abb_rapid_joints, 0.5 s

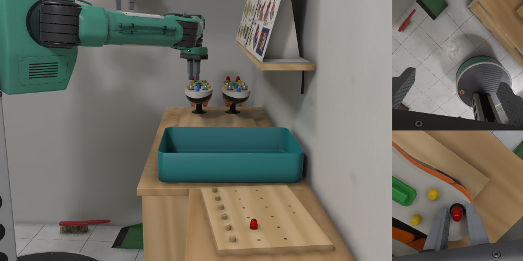R joints 85 -3 -83 52 -99 93 -138, 705 80 163, 0 0 -100, -20 98 0, 23. L joints 143 53 -125 94 120 -98 34, 552 373 437, 0 0 -100, 0 -100 0, 110. Torso joints 610. Base. Camera -349 -1546 431, 53 81 -24, 84 -55 0
T_ROB_R: MoveAbsJ [85.1,-2.8,-82.7,51.7,-98.5,92.5,-137.5], vmax, fine, tool0;
T_ROB_R: g_MoveTo 22.5;
T_ROB_L: MoveAbsJ [142.8,52.9,-125.0,94.0,119.7,-98.0,33.7], vmax, fine, tool0;
T_ROB_L: g_MoveTo 110.0;
Set_torso [610.4];
Set_base [0.0,0.0,0.0];

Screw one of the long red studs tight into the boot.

T_ROB_R: MoveAbsJ [85.1,-3.0,-82.7,51.2,-98.4,92.6,-138.2], vmax, fine, tool0;
T_ROB_R: g_MoveTo 0.0;
